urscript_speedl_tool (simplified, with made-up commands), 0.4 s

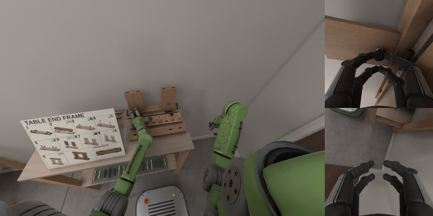R 349 629 357, 7 99 16, -42 -11 90, 20, tips 19 -18 147, 18 18 146, -18 18 147, -18 -18 147. L -201 604 496, -43 4 90, 16 99 3, 18, tips 20 17 145, 18 -17 146, -18 -6 146, -18 4 146. Base. Camera 1543, 0 75 66, 100 0 0

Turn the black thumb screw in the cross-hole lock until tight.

right: speedl(in_tool([0.000, 0.000, 0.000, 0.00, 0.00, 0.00]), a=5)
right: rq_move(215)
right: set_thumb([0.000, 0.000, 0.000])
right: set_index([0.000, 0.000, 0.000])
right: set_middle([0.000, 0.000, 0.000])
right: set_ring([0.000, 0.000, 0.000])
left: speedl(in_tool([0.000, 0.000, 0.000, 0.00, 0.00, 0.00]), a=5)
left: rq_move(197)
left: set_thumb([0.003, 0.036, 0.006])
left: set_index([-0.003, -0.046, 0.012])
left: set_middle([0.000, -0.049, 0.014])
left: set_ring([0.000, 0.049, 0.015])
set_base([0.000, 0.000, 0.000])
